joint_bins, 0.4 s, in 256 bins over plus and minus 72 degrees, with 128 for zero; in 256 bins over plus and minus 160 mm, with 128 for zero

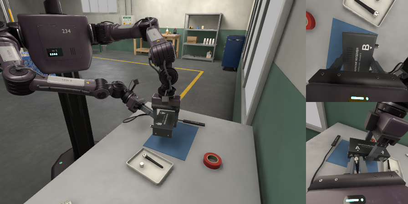R joints 63 -9 -100 73 1 -47 -120, 523 305 84, 71 55 -44, 70 -64 33, 14. L joints 99 36 -117 62 -75 16 75, 600 319 82, 0 0 -100, -67 -74 0, 75. Torso joints 699. Camera 1069 -7 457, -78 44 -44, 49 87 1

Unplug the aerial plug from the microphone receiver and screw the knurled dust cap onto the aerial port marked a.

139 114 105 120 134 109 115 67 128 128 128 128 128 128 128 150 128
